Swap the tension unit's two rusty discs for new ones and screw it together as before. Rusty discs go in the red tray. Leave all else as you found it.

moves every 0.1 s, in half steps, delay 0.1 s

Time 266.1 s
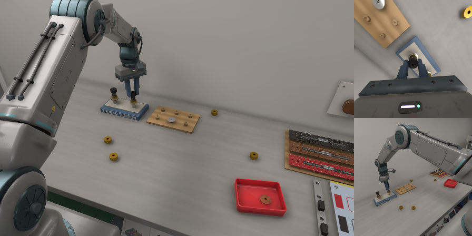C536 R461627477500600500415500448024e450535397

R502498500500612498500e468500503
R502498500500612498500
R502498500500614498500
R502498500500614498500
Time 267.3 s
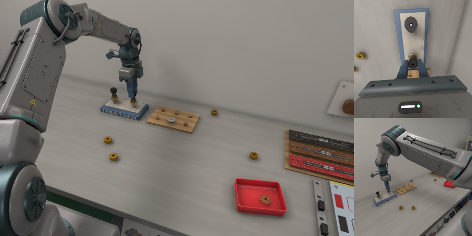C536 R460628477500600500539500592024e433538400

R502496500500612498500e471516505
R502496500502614498500
R504496500502614498500
R504496500500612498500
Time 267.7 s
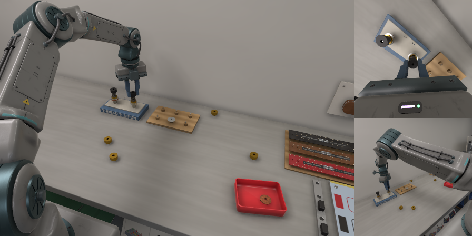C536 R460628477499600500591501542024e428541401

R504496500500594498500
R504496502500552498500
R504496502500518498500
hold
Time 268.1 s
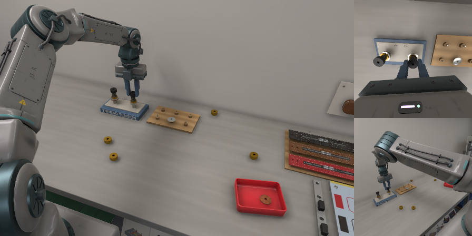C536 R460628477499600500598501480024e425543401

hold
R500500500500500500500
hold
hold
hold
R500500500500500500500
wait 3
R500500500500500500512
hold
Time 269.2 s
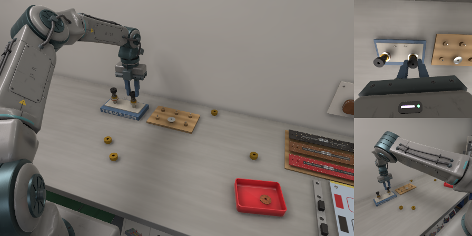C536 R460628477499600499597501478024e425543401

hold
hold
R500500500500494500500
R502498500500456498500
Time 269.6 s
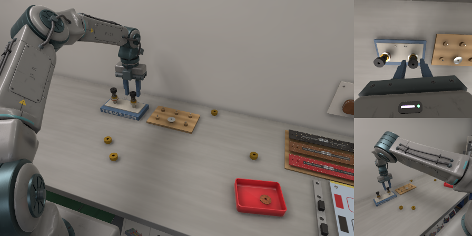C536 R460628477499600500597501478036e425543401

R504496500500412498500
R502496500500392500500
R502498500500388502500
R500500500500386502500
